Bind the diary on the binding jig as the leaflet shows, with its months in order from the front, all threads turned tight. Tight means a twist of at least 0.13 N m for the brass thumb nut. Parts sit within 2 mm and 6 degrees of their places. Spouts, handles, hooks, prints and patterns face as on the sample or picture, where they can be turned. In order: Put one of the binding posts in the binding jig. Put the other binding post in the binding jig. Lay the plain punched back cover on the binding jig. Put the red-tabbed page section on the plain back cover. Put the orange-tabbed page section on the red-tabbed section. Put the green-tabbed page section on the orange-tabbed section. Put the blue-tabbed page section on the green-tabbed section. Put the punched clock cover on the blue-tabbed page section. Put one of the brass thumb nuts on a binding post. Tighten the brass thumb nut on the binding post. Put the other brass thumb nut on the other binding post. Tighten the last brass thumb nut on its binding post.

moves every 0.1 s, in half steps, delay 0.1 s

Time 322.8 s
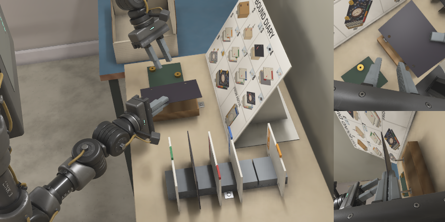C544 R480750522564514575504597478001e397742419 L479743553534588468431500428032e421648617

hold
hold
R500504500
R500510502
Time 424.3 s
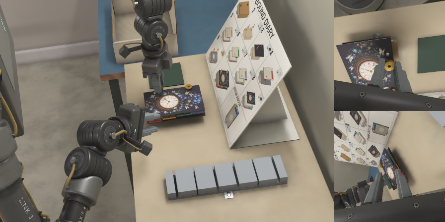C544 R474738489554552566477585452025e424733382 L473755541500600500507500600019e445662589

L500500500500432500500
hold
L500500500500494500500
hold
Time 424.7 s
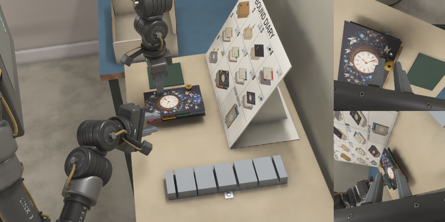C544 R474738490554552566477585452025e424733382 L474755541500600500477500597019e445664589

hold
L490500498
L483502496
L481504495
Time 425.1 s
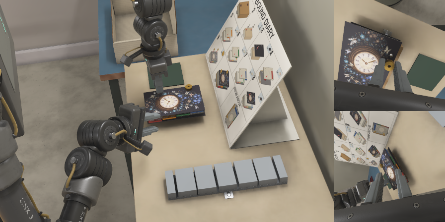C544 R474738490554552566477585452025e424733382 L472755541500600500477500597019e445664589

L482504497
L490506499
L494508499
L498508500
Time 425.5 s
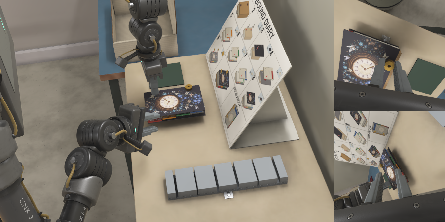C544 R474738490554552566477585452025e424733382 L470756540500600500477500597019e444665590

L498506500
L500506500
L500506500500508500500
L500504498500544500500
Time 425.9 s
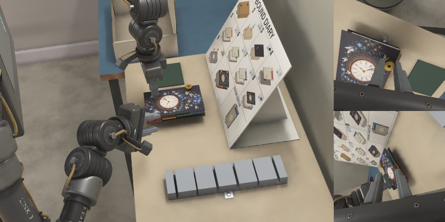C544 R474738490554552566477585452025e424733382 L470758540500600500478500598019e444666590

L500504498500584500500e505486497
L500504498500608500500
L500504498500614500500
L500504498500614500500e508478494
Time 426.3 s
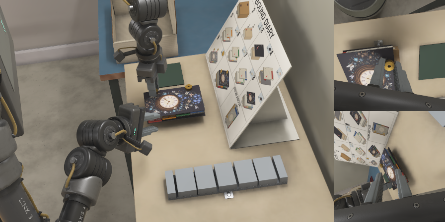C544 R474738490554552566477585452025e424733382 L470758540500600500533499594019e445663589

L500504498500616500500
L500504498500616500500
L500504498500616502500
L499504498500616502500e509478490
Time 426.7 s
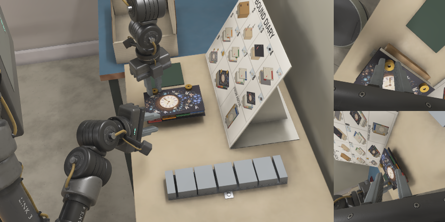C544 R474738490554552566477585452025e423733382 L470758541500600501594499533019e447658588

L499504498500616500500
L499504498500616500500
L499504498500616502500e510478486
L499504498500616502500
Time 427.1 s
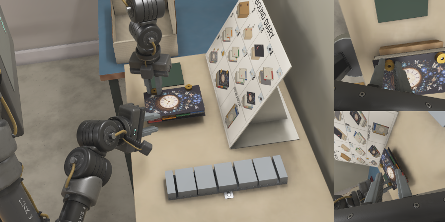C544 R474738490554552566477585452025e424733382 L470758541501600501590500456019e448653585

L499504498500616502500
L499504498500616500500
L497504497500614500500e500500498
L497504497500616502500
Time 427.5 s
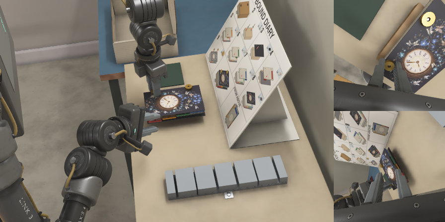C544 R474738489554552566477585452025e423733382 L470758540501600501532500405019e450650584

L499504498500616502500e497506505
L498504500500616502500
L498504500500616502500e497508505
L498504500500616502500
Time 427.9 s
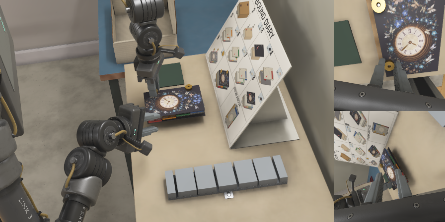C544 R474738489554552566477585452025e423733382 L470758540500600500454501411019e450650584

L498504500500614500500e500506500
L498504500500614500500e500504500
L498504500500616500500
L498504500500616502500e500502498
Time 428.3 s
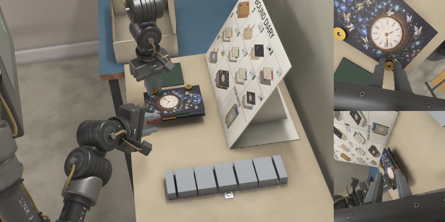C544 R474738489554552566477585452025e424733382 L470758540501600500405501470019e450650584

L500504500500616500500
L500504500500616500500
L500504500500616500500
L500504500500616500500
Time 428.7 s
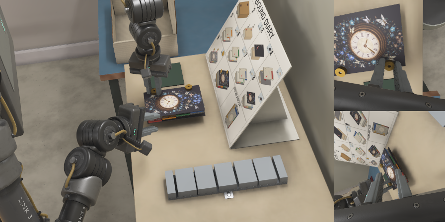C544 R474738490554552566477585452025e423733382 L470758540501600500412501548019e450648582

L500504500500606500500
L500504500500572500500
hold
hold
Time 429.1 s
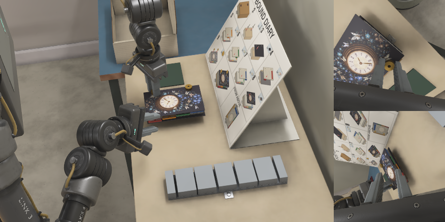C544 R474738489554552566477585452025e423733382 L469758540501600500446500584019e451645581

L502504500500502500500
hold
hold
L500500500
hold
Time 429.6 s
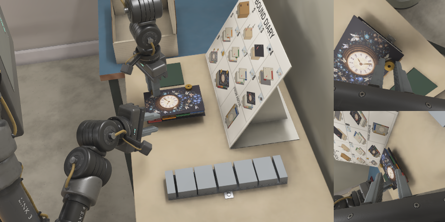C544 R474738489554552567477585452025e423733382 L470758540500600500447500585019e451645580

hold
hold
L500500500500500500510
L500500500500500500508
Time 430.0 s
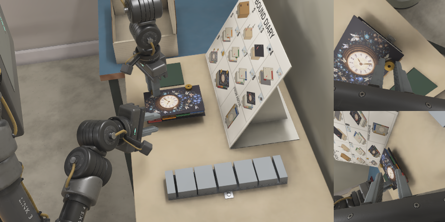C544 R474738490554552566477585452025e423733382 L469758540500600500447500585019e451645580

hold
hold
L500500500500484500500
L500502500500442500500
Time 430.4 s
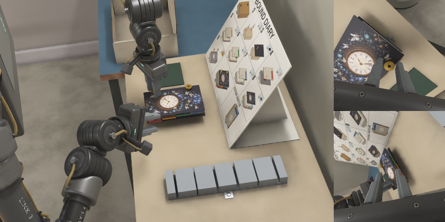C544 R474738490554552566477585452025e423733382 L470758540500600500444500583027e451645581

L500504500500406500500
L500502500500388500500
L500500500500386500500
L500500500500386500500
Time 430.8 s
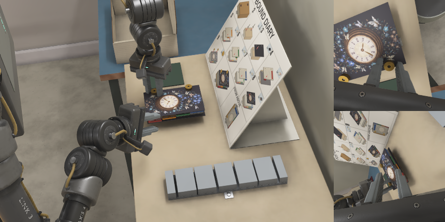C544 R474738490554552566477585452025e423733382 L470758540500600500403500526027e450650583

L500500500500386500500
L500500500500386500500e493518511
L500500500500386500500
L500500500500384498500
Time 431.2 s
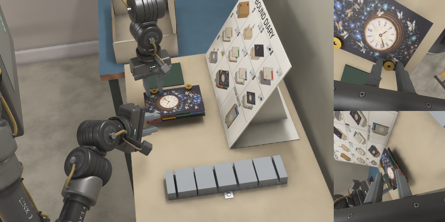C544 R474738490554552566477585452025e423733382 L470758540500600500414500449027e448655586

L500498500500384498500
L498500500500386500500
L500500500500386500500
L500500500500386500500e495516505
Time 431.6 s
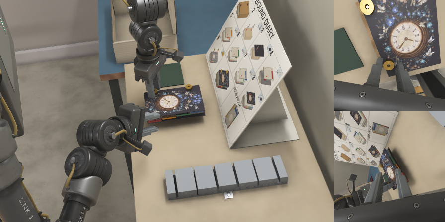C544 R474738490554552566477585452025e424733382 L470758540500600500477500403027e446660588

L500498500500386500500
L500500500500386500500
L500500500500386500500
L500500500500386500500e500500500
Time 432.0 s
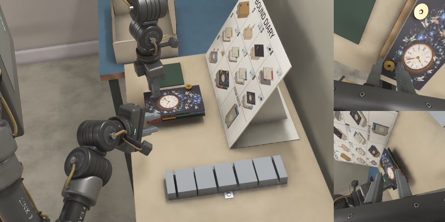C544 R474738489554552566477585452025e423733382 L470758540500600500544500410027e445662589

L498500500500386500500
L500498498500386498500e497504503
L499500498500386500500e500498500
L500498500500386500500
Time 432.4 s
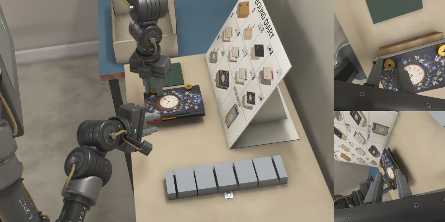C544 R474738489554552566477585452025e423733382 L470758540500600500595500470027e445664589

L500498500500386500500e500500500
L500500502500388500500e502494499
L500500500500386500500
L500500500500386500500e497504503
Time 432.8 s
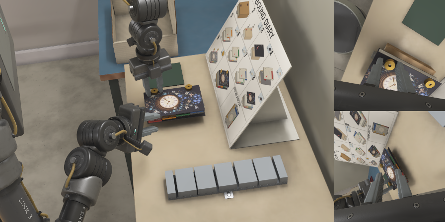C544 R474738490554552566477585452025e423733382 L470758540500600500589500546027e445663589

L498500500500384500500e500498502
L502498500500386500500e500498502
L500498500500386500500
L500500500500384500500e495514503
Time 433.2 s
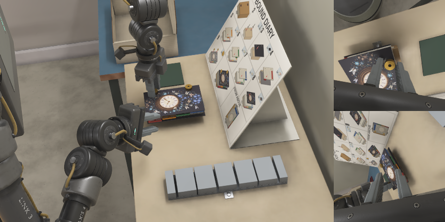C544 R474738489554552566477585452025e423733382 L470758540500600500519500598027e445664589

L500500500498402500500
L500500500500442500500
hold
hold
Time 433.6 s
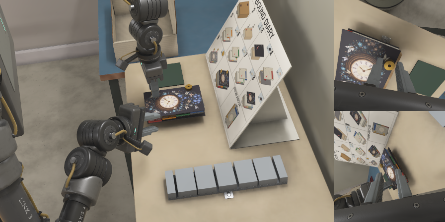C544 R474738490554552566477585452025e423733382 L470758540500600500474500597027e444666589

L500500500500500500473
hold
hold
hold
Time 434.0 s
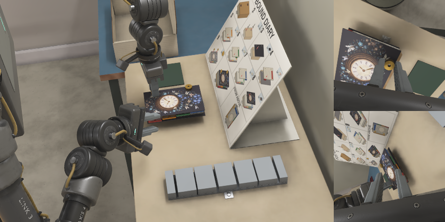C544 R474738489554552566477585452025e423733382 L470758540500600500474500597020e444666589

hold
hold
L500500500500516500500
L500500500500558500500
L500500500500594500500
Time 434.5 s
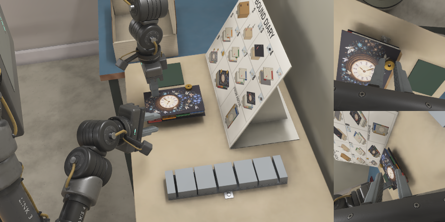C544 R474738490554552566477585452025e423733382 L470758540500600500490500600019e444665589

L500500500500610500500e507478496
L500500500500614500500
L500500500500616500500
L500500498500616498500
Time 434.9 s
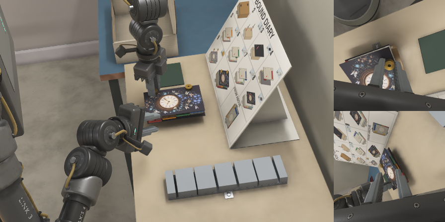C544 R474738490554552566477585452025e423733382 L470758540500600500555500584019e445662589

L500500498500614498500e508476494
L500500498500614500500
L500500498500614500500
L500500498500614500500e509476490
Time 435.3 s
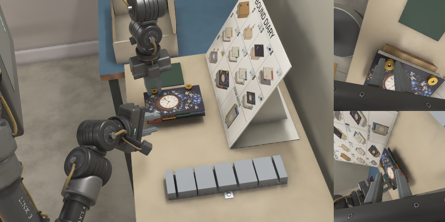C544 R474738490554552566477585452025e423733382 L470758540500600500598500519019e447658588

L500500498500616500500
L500500498500616500500
L500500498500616500500
L500500498498614500500e507478489
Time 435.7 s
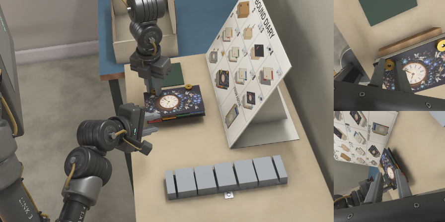C544 R474738490554552566477585452025e423733382 L470758540500600501576501434019e449653585

L499500498498614500500
L499500498498614500500e500494500
L499500498500616500500
L499500498500614500500e497508505
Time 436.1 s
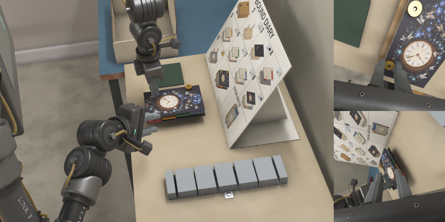C544 R474738490554552566477585452025e423732382 L470758540500600501516501401019e450650584

L499500498498614500500
L499500498498616501500e496504507
L499500498500616502500
L499500498500614502500e500500500
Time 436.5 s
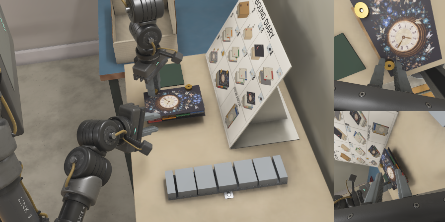C544 R474738490554552566477585452025e423733382 L470758540501600501432501426019e450650583

L499500498500614502500e497508505
L499500498498614501500
L498500500498614501500e497504505
L498500500500616500500
